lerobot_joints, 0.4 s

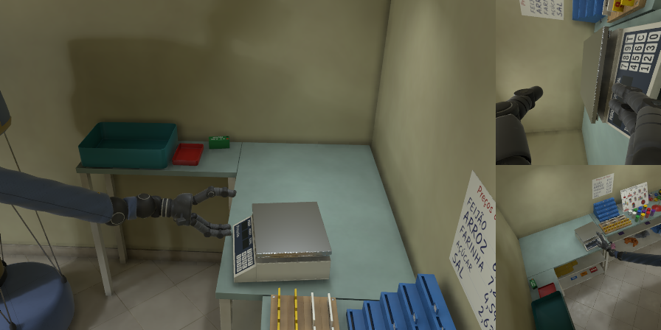R joints 80 46 -114 79 24 -28 -88, 1133 -362 184, 99 11 -14, -14 -1 -99, 119, tips 0 -73 177, 15 68 178, -15 68 178. Torso joints 749. Base. Camera 1293 -1578 1048, -7 87 -49, 100 7 -1
{"j1.pos": 79.8, "j2.pos": 46.0, "j3.pos": -114.0, "j4.pos": 79.0, "j5.pos": 24.2, "j6.pos": -27.9, "j7.pos": -87.5, "grip.pos": 78, "thumb_x.pos": 0.0, "thumb_y.pos": -73.5, "thumb_z.pos": 177.0, "index_x.pos": 15.2, "index_y.pos": 67.5, "index_z.pos": 178.4, "middle_x.pos": -15.2, "middle_y.pos": 67.5, "middle_z.pos": 178.4, "t1.pos": 749.1, "forward.pos": 0.0, "left.pos": 0.0, "turn_left.pos": 0.0}

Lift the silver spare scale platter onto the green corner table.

{"j1.pos": 79.3, "j2.pos": 44.3, "j3.pos": -113.6, "j4.pos": 75.9, "j5.pos": 23.4, "j6.pos": -27.0, "j7.pos": -86.4, "grip.pos": 63, "thumb_x.pos": 0.0, "thumb_y.pos": -60.6, "thumb_z.pos": 177.0, "index_x.pos": 15.2, "index_y.pos": 57.0, "index_z.pos": 178.4, "middle_x.pos": -15.2, "middle_y.pos": 56.9, "middle_z.pos": 178.4, "t1.pos": 748.8, "forward.pos": 0.0, "left.pos": 0.1, "turn_left.pos": 0.0}
